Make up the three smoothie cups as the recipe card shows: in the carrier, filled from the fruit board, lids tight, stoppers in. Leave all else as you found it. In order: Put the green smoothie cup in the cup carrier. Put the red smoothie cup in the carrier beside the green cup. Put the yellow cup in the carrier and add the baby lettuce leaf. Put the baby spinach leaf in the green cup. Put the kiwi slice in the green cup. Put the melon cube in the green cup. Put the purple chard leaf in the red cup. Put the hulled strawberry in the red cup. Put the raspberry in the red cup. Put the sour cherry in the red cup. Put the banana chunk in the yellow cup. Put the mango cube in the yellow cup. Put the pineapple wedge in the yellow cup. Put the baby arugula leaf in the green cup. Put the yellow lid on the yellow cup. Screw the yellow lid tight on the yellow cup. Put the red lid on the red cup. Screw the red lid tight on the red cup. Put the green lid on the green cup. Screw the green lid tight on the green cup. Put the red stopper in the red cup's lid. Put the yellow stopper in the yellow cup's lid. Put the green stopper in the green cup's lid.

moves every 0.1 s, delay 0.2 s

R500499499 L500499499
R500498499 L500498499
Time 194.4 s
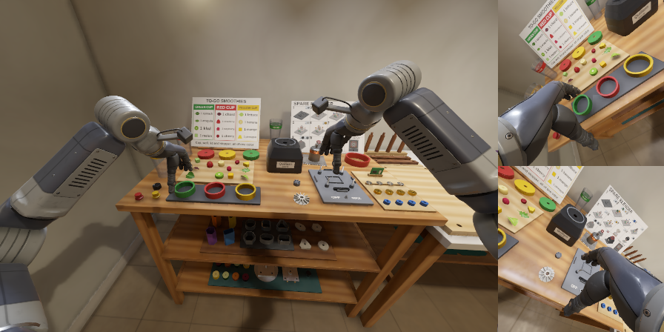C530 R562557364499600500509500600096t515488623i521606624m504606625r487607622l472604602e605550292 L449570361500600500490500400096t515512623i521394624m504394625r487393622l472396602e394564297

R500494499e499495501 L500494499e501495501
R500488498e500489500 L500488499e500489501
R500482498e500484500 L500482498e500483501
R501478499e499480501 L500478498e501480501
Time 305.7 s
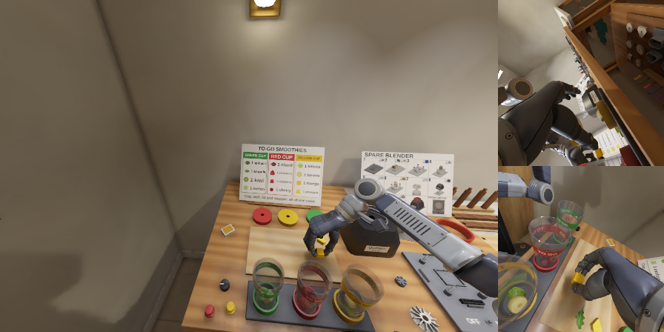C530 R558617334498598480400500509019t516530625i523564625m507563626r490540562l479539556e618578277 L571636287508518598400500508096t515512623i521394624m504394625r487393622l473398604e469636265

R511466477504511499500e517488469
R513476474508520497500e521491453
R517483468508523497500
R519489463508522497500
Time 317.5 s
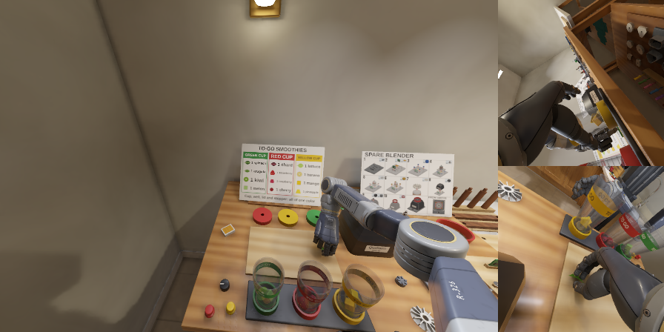C530 R573644350500600500465500406009t515534624i524557625m506558626r490540563l479540557e589575304 L571635287508518598400500508096t515512623i521394624m504394625r487393622l473398604e469636265

R499488499e500492501
R500482498e502487501
R499471498
R497460497e505475499
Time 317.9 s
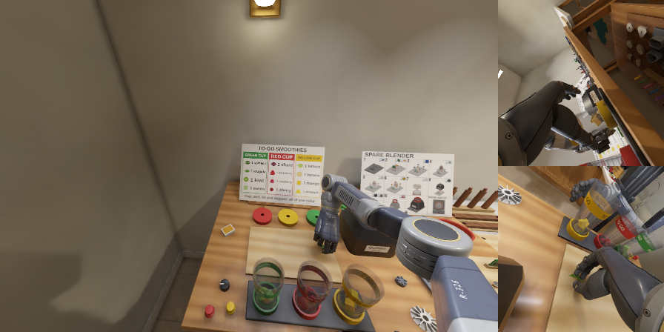C530 R573640350500600500465500406009t515534624i524557625m506558626r490540563l479540557e590571304 L571636287508518598400500508096t515512623i521394624m504394625r487393622l473398604e469636265

R493454495e502461499
R488453492e500457497
R482457488499503500500e502465493
R477462485499507501500e507475490
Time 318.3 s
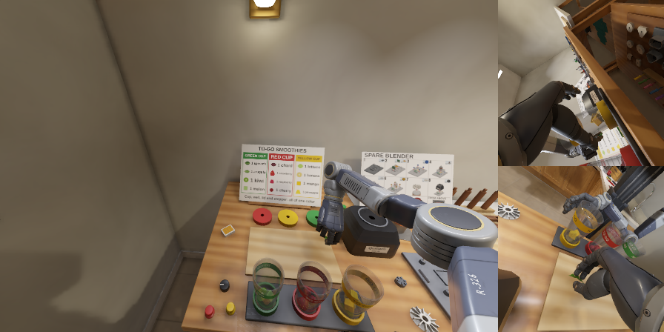C530 R571622349501600500465501406009t515534624i524557625m506558626r490540563l479540557e592556303 L571636287508518598400500508096t515512623i521394624m504394625r487393622l473398604e469636265

R474470483500513501500e512482488
R471475481500518500500e515485485
R466480478500521500500e515485484
R461485475500522500500e517492484
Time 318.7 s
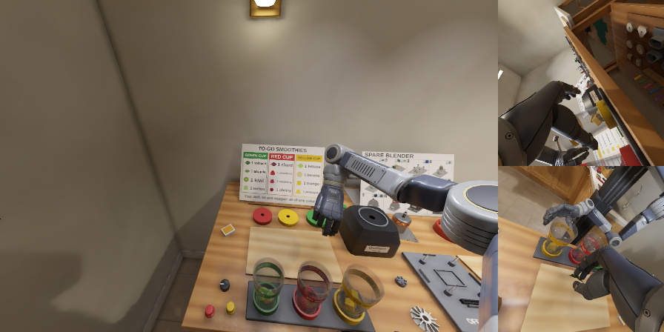C530 R562607342500600500452500412009t515534624i524557625m506558626r490540563l479540557e598546297 L571636287508518598400500508096t515512623i521394624m504394625r487393622l473398604e469636265

R458489474500521500500e517500486
R457492473500520501500e516509489
R457494473500520501500e515515491
R457495473500520501500e512516494
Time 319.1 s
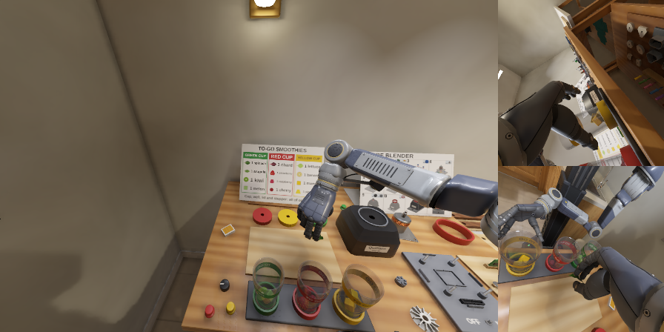C530 R542600330501600500425501434009t515534624i524557625m506558626r490540563l479540557e605544291 L571636287508518598400500508096t515512623i521394624m504394625r487393622l473398604e469636265

R456495474500520501500e507509496
R457496474500520501500e503500497
R462504476500518500500e501503500
R468513480501515500500e501507502
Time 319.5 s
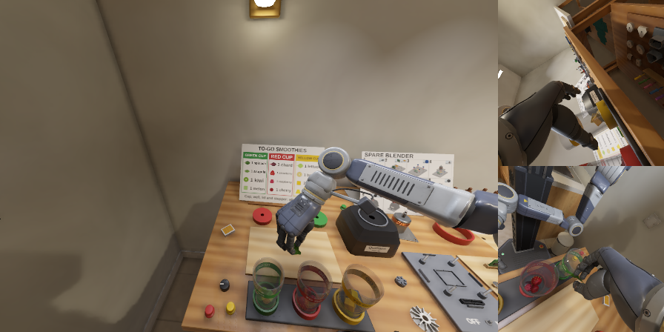C530 R526598320500600499410500456009t515534624i524557625m506558626r490540563l479540557e608547288 L571636287508518598400500508096t515512623i521394624m504394625r487393622l473398604e469636265

R480520488501509501500e500510503
R492523495e500510503
R497515498e500507502
R499504499500500500500e500503501
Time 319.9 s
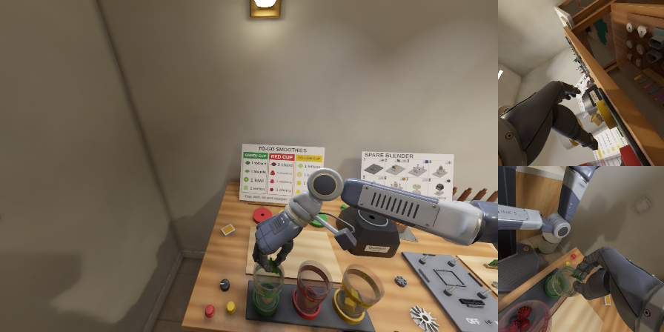C530 R515605313500600500404500473009t515534624i524557625m506558626r490540563l479540557e608551290 L571636287508518598400500508096t515512623i521394624m504394625r487393622l473398604e469636266

R499500499
hold
hold
hold
